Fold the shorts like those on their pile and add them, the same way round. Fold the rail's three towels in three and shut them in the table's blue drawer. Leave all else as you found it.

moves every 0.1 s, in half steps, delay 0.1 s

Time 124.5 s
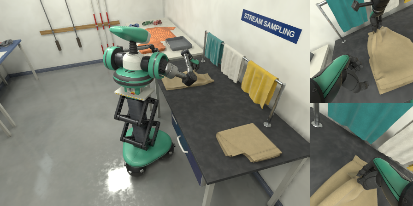C538 R582729670500600504600500507000t514539624i522552626m501551625r487547622l472549609e557703584 L511725697507595471403500475044t515483624i521424626m504424625r488423622l472421609e400677685

R507490493516486502500 L545494526486500496500
R507490493518484504500 L547496528486500496500
R509490493518484502500 L549496528484498496500
R507490491518486502500 L549496528484498496500
R507490493518486502500 L545496526486498496500
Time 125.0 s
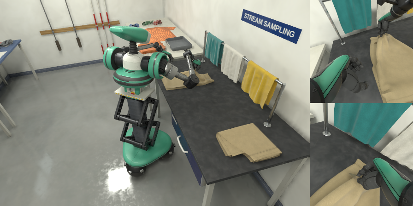C538 R584727669496598518598500520000t514539624i522552626m501551625r487547622l472549609e560703573 L523723704510590458403499475044t515483624i521424626m504424625r488423622l472421609e416678683

R507490493516488502500 L541496525488500497500
R505492495514490502500 L536496520490500497500
R505494495510492501500 L528496516492498497500
R502496496506494501500 L515498510496498498500
hold
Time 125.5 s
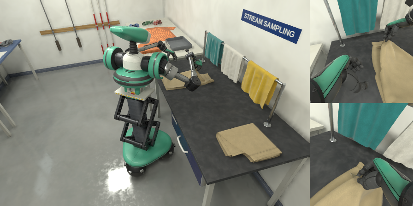C538 R586725668493595530596498529000t514539624i522552626m501551625r487547622l472549609e561702563 L533722708513585449403500475044t515483624i521424626m504424625r488423622l472421609e438675675

hold
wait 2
R500500500
hold
L498500500
R498498502 B500500499
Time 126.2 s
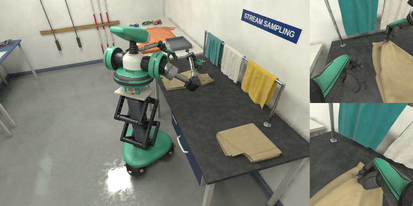C538 R586725668492595530595498530000t514539624i522552626m501551625r487547622l472549609e561701562 L533723708513585449403500475044t515483624i521424626m504424625r488423622l472421609e440675674

R498498504500498500500 L496500502 B500501498
R497500506 L494498501500498500500 B501501497
R495500505500498500500 L492498503 B501501495
R493498507500498500500 L489500505500498500500 B501501494
R493498509 L489500505500498500500 B501501493
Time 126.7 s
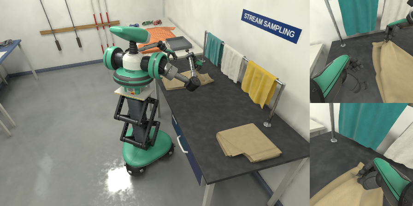C538 R585725668492595530595498530000t514539624i522552626m501551625r487547622l472549609e560702563 L532722709513585449403500475044t515483624i521424626m504424625r488423622l472421609e438676676

R493498511500496500500 L487498506500496500500 B501502493
R492500513 L487498505500496500500 B501502491
R488500513500496500500 L483500506500496500500 B502502490
R488498515500496500500 L481500508500496500500 B502502489
R490500517500494500500 L483500508498496500500 B502503488
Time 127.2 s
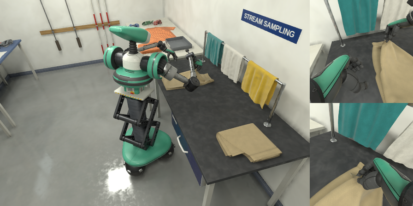C538 R585725668493595530596498530000t514539624i522552626m501551625r487547622l472549609e559703563 L533722708513585449403500475044t515483624i521424626m504424625r488423622l472421609e434677680

R488500519500494500500 L481500508498496500500 B502503487
R486498518500494500500 L479498508500494500500 B503503486
R485498520500494500500 L477498509500494500500e462500516 B502503485
R485498522500494500500 L474498511500494500500 B502504484
R485500522502494500500 L473500511500494500500 B503504484
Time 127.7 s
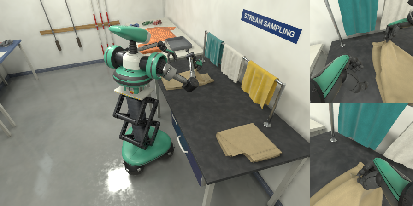C538 R586725668492595530595498530000t514539624i522552626m501551625r487547622l472549609e557704563 L533723708513585449403500475044t515483624i521424626m504424625r488423622l472421609e431679686

R483498522502494500500 L471500511500492500500 B504504483
R483500526500492500500 L472500513500492500500 B503504482
R482500528500492500500 L472500513500494500500 B503504481
R481498526500492500500 L468498512500494500500 B503504480
R480498528500492500500 L466500512500492500500 B503504479
